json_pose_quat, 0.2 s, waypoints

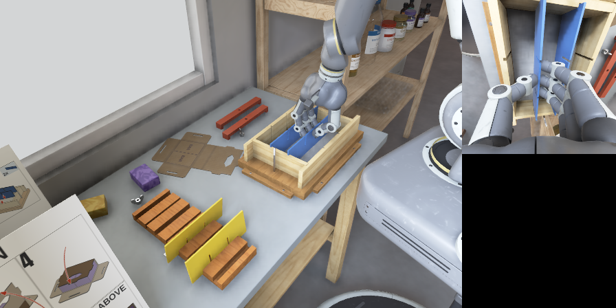R 462 -39 99, 18 4 -98, 95 27 18, 0, tips 0 -13 175, 30 9 178, 0 9 177, -30 8 178. Camera -114 569 675, 67 -39 -62, -55 -84 -6
{"arm": {"position": [0.462, -0.039, 0.099], "rotation": [0.060, 0.601, 0.794, 0.071], "gripper": 0.000, "thumb": [0.000, -0.013, 0.175], "index": [0.030, 0.009, 0.178], "middle": [0.000, 0.009, 0.177], "ring": [-0.030, 0.008, 0.178]}}

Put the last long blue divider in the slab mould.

{"arm": {"position": [0.462, -0.040, 0.093], "rotation": [0.061, 0.601, 0.794, 0.072], "thumb": [0.000, 0.005, 0.167], "index": [0.030, 0.000, 0.174], "middle": [0.000, 0.002, 0.175], "ring": [-0.030, -0.002, 0.174]}}
